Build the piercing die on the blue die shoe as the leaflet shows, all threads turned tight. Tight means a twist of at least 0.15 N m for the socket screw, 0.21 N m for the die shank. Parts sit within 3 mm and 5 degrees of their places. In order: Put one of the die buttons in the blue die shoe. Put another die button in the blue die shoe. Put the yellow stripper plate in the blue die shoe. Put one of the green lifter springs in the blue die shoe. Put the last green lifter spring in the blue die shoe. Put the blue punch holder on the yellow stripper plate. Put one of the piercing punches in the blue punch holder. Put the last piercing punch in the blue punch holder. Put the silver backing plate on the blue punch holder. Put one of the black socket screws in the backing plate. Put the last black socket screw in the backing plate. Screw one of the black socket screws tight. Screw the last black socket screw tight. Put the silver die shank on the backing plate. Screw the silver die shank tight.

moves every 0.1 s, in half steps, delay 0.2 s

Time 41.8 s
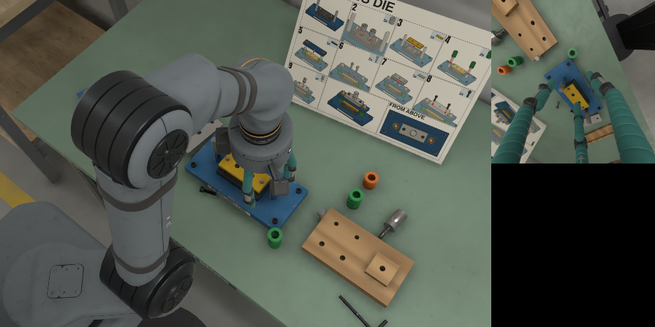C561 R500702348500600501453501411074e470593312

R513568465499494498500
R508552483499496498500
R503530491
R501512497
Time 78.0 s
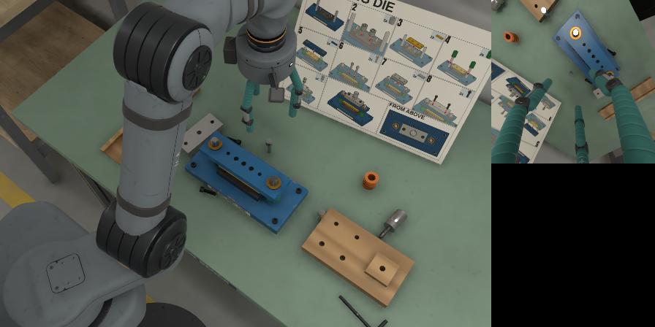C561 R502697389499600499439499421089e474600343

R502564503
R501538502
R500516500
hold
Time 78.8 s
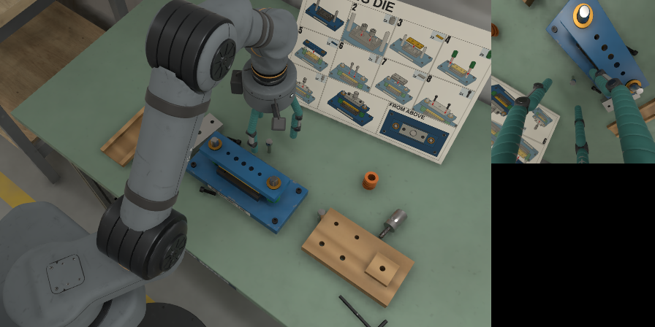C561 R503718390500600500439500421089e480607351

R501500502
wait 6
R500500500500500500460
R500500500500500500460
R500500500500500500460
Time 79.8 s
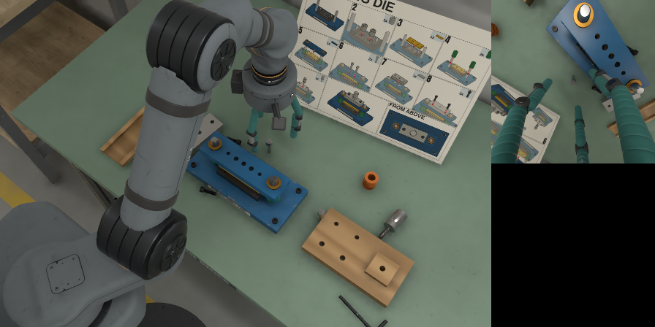C561 R503718391500600500439500421089e480607351

R500500500500500500460
R500500500500500500463
hold
hold
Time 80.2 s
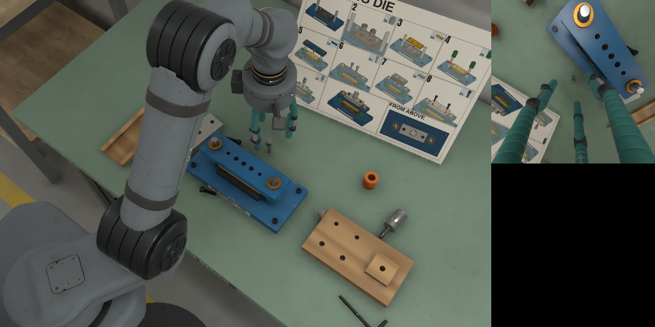C561 R503718391500600500439500421064e480607351

hold
hold
hold
R500508500
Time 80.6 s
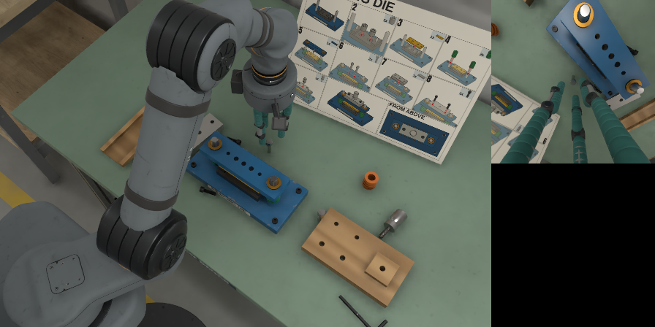C561 R503718391500600500439500421035e480607351

R498522501
R498534504
R499540503
R499536503
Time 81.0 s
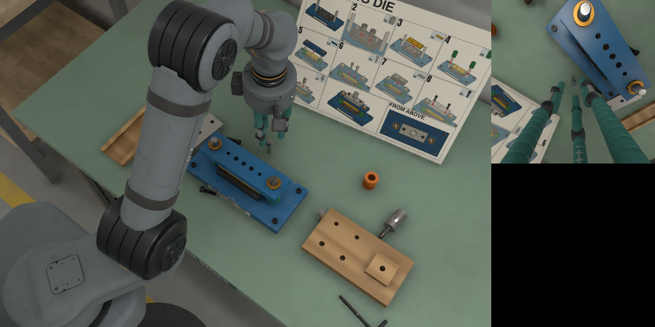C561 R503720391500600500439500421035e480608352

R500526500
R500514500
R500506500
hold
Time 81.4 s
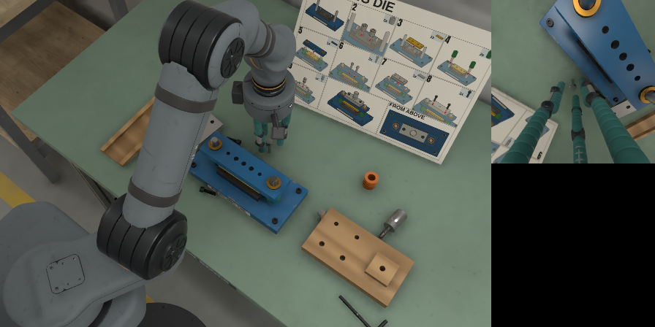C561 R503728391500600500439500421035e482612355

hold
hold
R500500500500500500464
hold
hold
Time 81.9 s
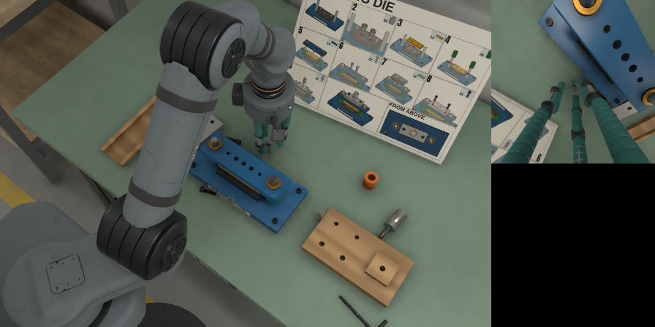C561 R503728391500600500439500421035e482612356

hold
hold
hold
hold
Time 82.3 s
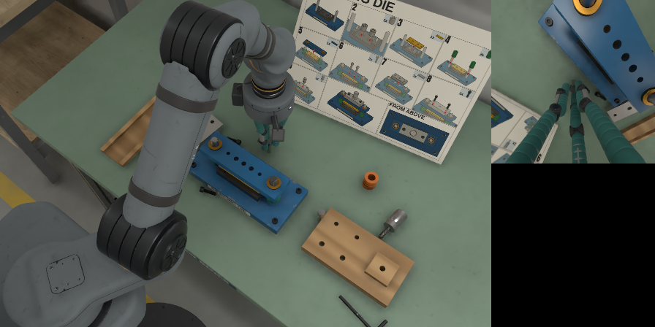C561 R503728391500600500439500421015e482612356

hold
hold
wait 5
R500492500
R500478500
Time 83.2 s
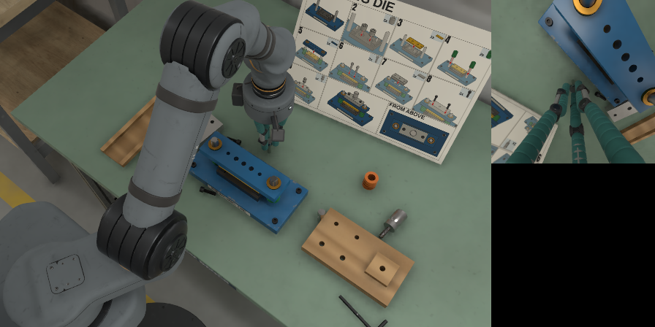C561 R503728391500600500439500421014e482612356

R499458498
R497438495
R493420493
R487410487
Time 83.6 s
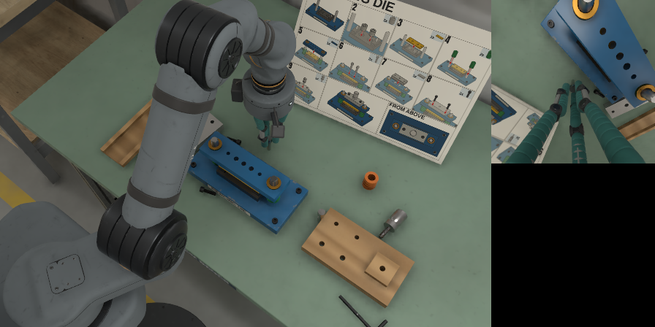C561 R503724391500600500439500421014e481610353

R472418476
R452440457
R440468446
R439492445498502501500
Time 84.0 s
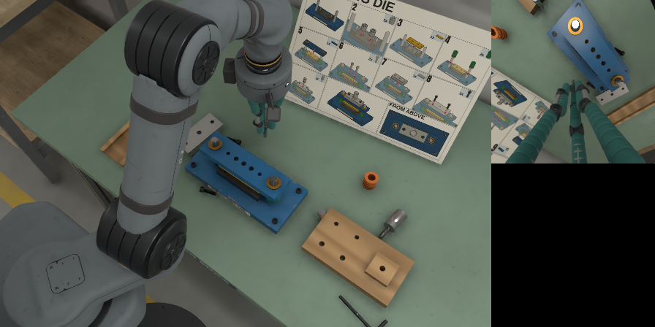C561 R499705388500600501439501421014e474601344

R451506456
R468512471
R482510483
hold
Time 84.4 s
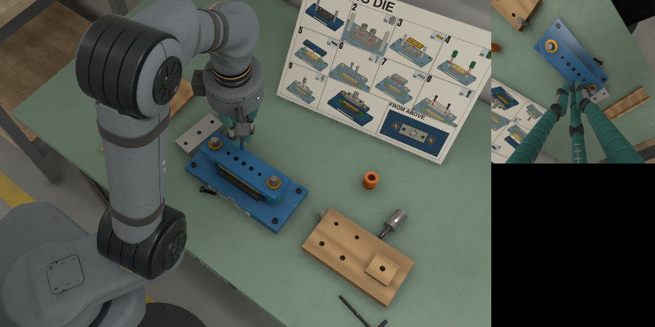C561 R487702377501600501438501421014e466595332

hold
R500500500
hold
hold
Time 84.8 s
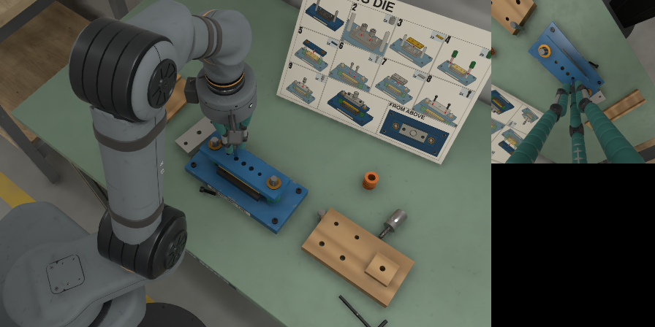C561 R485703375500600500438500421014e465594331

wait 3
R500502500
R502506499501500502500
R501510497
R501510497501500502500
R502510499
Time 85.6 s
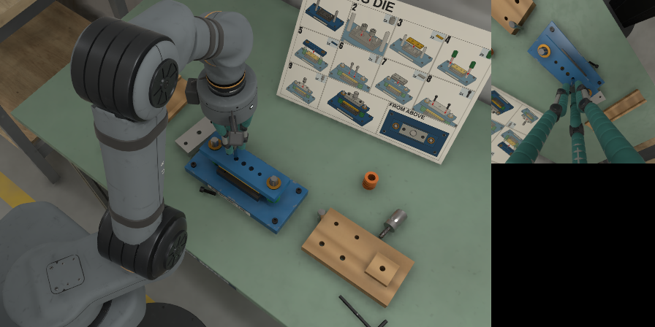C561 R485704374500600500438500421014e465594331

R500510500
R500510500
R500510500
R500510500
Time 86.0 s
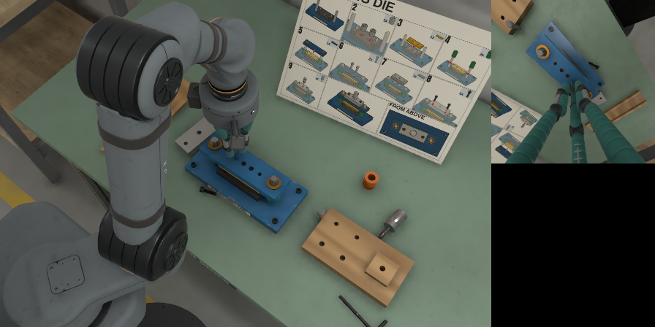C561 R485706374499600501438500421014e466595332

R500510500
R500510500
R500510500501500502500
R500510500
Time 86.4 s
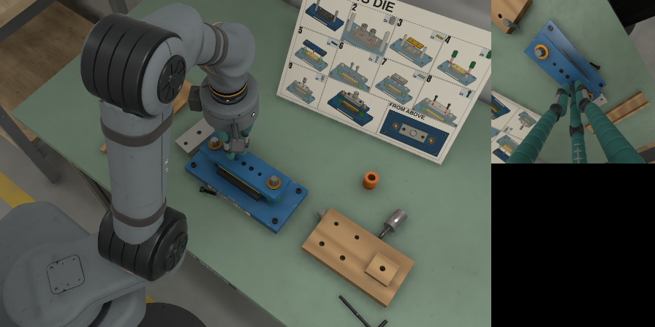C561 R485708374499600501438500421014e467596334

R500508500
R500508500
R500510500
R500510500
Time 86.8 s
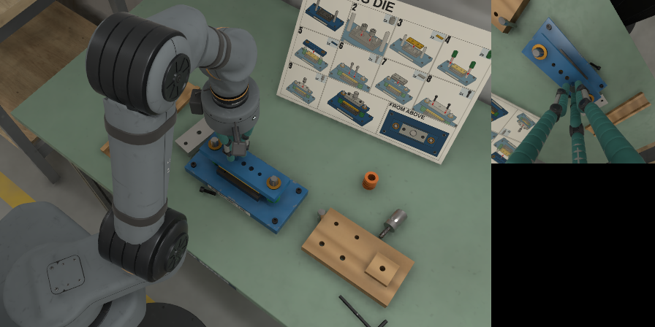C561 R485711374498600501438500421014e468596335

R500510500
R500510500
R500510500
R500510500
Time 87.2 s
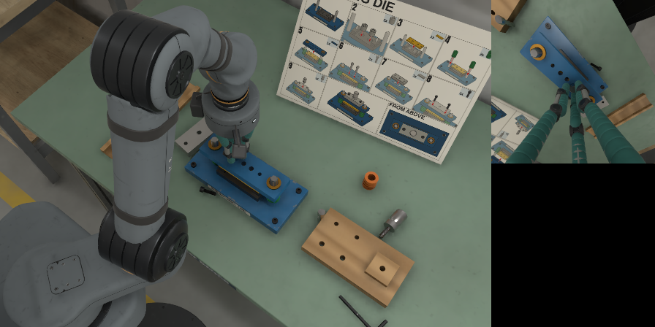C561 R485713374498600501439500421014e469597336

R500510500
R500506500
R500502500
hold
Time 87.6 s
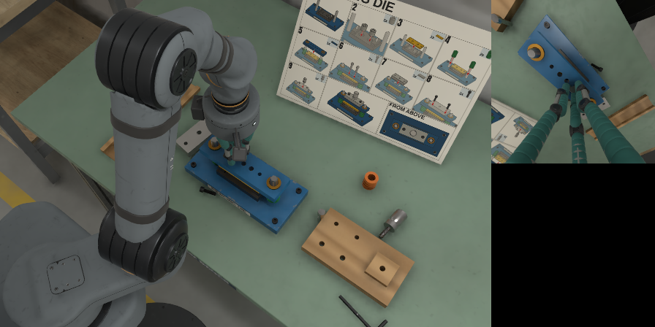C561 R485715374498600501438500421014e469598338

hold
R500500500500500500510
R500500500500500500507
hold
hold
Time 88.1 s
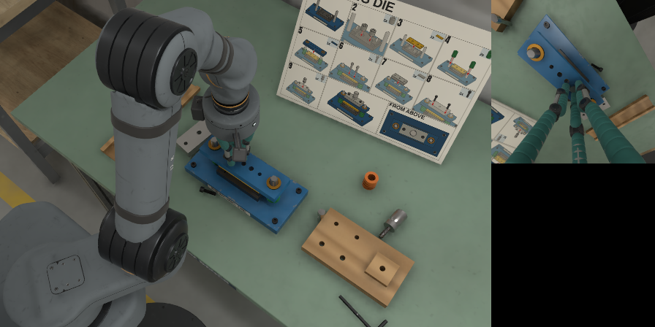C561 R485716374498600501438500421018e470598338

R500492500
R502476499
R515466490
R537464476499500498500
